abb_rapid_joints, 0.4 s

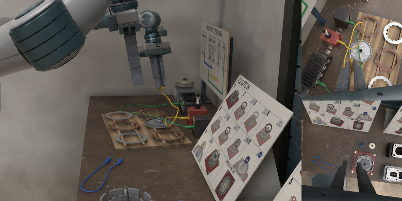R joints 121 64 -88 122 -72 104 -111, 476 -349 329, 17 -3 -99, -16 -99 0, 28. L joints 97 44 -94 81 103 -77 -30, 718 270 156, 11 -26 -96, -92 -40 1, 10. Torso joints 641. Base. Camera 232 -1372 561, 25 93 -26, 97 -26 1
T_ROB_R: MoveAbsJ [121.3,63.8,-88.4,121.9,-71.5,103.9,-110.8], vmax, fine, tool0;
T_ROB_R: g_MoveTo 27.6;
T_ROB_L: MoveAbsJ [97.2,44.0,-94.4,81.2,103.3,-77.3,-30.3], vmax, fine, tool0;
T_ROB_L: g_MoveTo 10.4;
Set_torso [641.5];
Set_base [0.0,0.0,0.0];

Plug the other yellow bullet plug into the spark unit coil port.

T_ROB_R: MoveAbsJ [121.4,63.7,-88.4,121.8,-71.5,103.9,-110.9], vmax, fine, tool0;
T_ROB_L: MoveAbsJ [95.5,44.9,-99.7,77.3,94.0,-68.3,3.0], vmax, fine, tool0;
T_ROB_L: g_MoveTo 0.0;
